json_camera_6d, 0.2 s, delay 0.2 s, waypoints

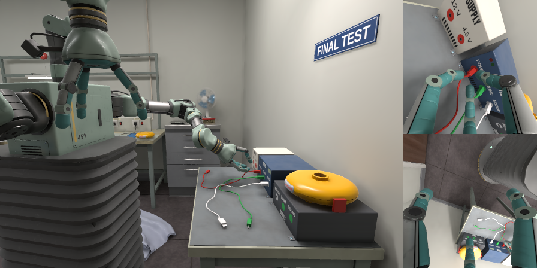R -197 -37 402, 1 98 18, 19 -18 97, 142, tips 0 -82 147, 71 41 147, -71 41 147. L 203 140 945, 83 51 22, 54 -84 -7, 26, tips 0 21 147, 18 -11 146, -19 -11 146. Base. Camera 386, -1 -98 -18
{"right": {"position": [-0.197, -0.037, 0.402], "rotation": [-0.982, -0.024, 0.186, 0.187, -0.182, 0.965], "gripper": 0.142, "thumb": [0.000, -0.082, 0.147], "index": [0.071, 0.041, 0.147], "middle": [-0.071, 0.041, 0.147]}, "left": {"position": [0.203, 0.140, 0.945], "rotation": [-0.146, -0.174, 0.974, 0.538, -0.840, -0.070], "gripper": 0.026, "thumb": [0.000, 0.021, 0.147], "index": [0.018, -0.011, 0.146], "middle": [-0.019, -0.011, 0.146]}, "base": [0.000, 0.000, 0.000]}

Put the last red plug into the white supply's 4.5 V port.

{"right": {"position": [-0.197, -0.036, 0.401], "rotation": [-0.982, -0.023, 0.186, 0.187, -0.182, 0.965], "gripper": 0.142, "thumb": [0.000, -0.082, 0.147], "index": [0.071, 0.041, 0.147], "middle": [-0.071, 0.041, 0.147]}, "left": {"position": [0.153, 0.121, 0.942], "rotation": [-0.492, -0.150, 0.858, 0.476, -0.871, 0.121], "gripper": 0.027, "thumb": [0.000, 0.021, 0.147], "index": [0.018, -0.011, 0.146], "middle": [-0.019, -0.011, 0.146]}, "base": [0.000, 0.000, 0.000]}
